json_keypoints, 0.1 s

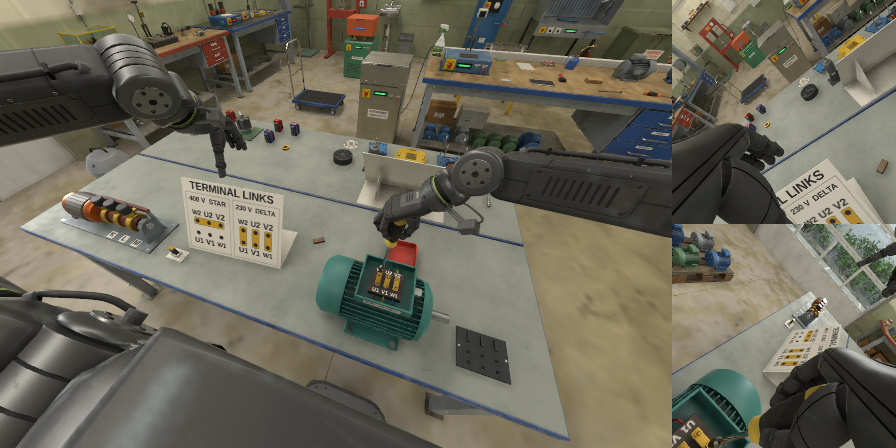R 447 4 416, 3 -1 -100, -12 99 -2, 21, tips 13 21 104, 19 51 104, 3 59 104, -11 51 101, -23 53 92. L 444 368 528, 0 0 -100, -98 -21 0, 81, tips 13 10 103, 18 -89 104, 3 -90 105, -11 -90 102, -24 -88 86. Base. Camera 127 25 802, 61 21 -77, 33 -94 0
{"right": {"points": [442.9, 5.1, 535.6, 449.3, -16.5, 416.0, 444.5, 24.1, 415.3], "thumb": [12.9, 21.1, 104.0], "index": [19.1, 50.6, 104.4], "middle": [3.4, 58.7, 104.4], "ring": [-10.7, 50.5, 101.4], "little": [-22.8, 53.4, 92.0]}, "left": {"points": [444.3, 368.4, 647.8, 394.9, 357.9, 527.9, 493.3, 378.9, 527.7], "thumb": [12.6, 10.4, 103.3], "index": [17.7, -89.0, 104.3], "middle": [3.4, -89.5, 105.3], "ring": [-10.5, -90.1, 102.1], "little": [-23.7, -87.9, 85.7]}, "base": [0.0, 0.0, 0.000]}

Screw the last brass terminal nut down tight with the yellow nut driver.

{"right": {"points": [444.4, 1.0, 536.0, 455.0, -8.3, 416.1, 438.9, 12.4, 416.0], "thumb": [15.9, 46.1, 96.0], "index": [17.3, 37.4, 98.7], "middle": [3.6, 50.7, 102.1], "ring": [-10.1, 49.1, 101.2], "little": [-22.8, 53.0, 92.0]}, "left": {"points": [443.8, 369.5, 647.5, 394.5, 358.9, 527.6, 492.9, 380.0, 527.5]}, "base": [-0.1, 0.0, 0.000]}
